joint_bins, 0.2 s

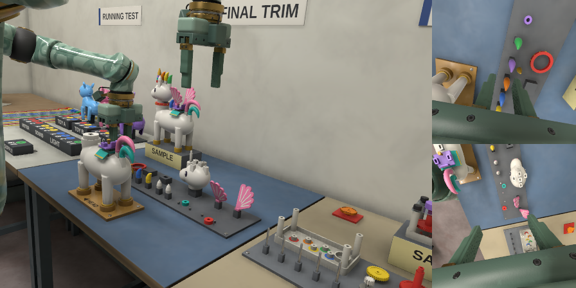R joints 122 40 -107 100 -104 104 -62, 481 -193 302, 0 0 -100, 100 -7 0, 76. L joints 82 24 -91 90 107 -99 4, 486 91 92, 0 -1 -100, 100 -6 0, 28. Torso joints 339. Base. Camera -50 -652 355, 77 59 -25, 62 -78 8

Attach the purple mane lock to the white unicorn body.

128 128 128 128 128 128 128 177 123 130 129 119 123 132 115 66 128 128 128 128
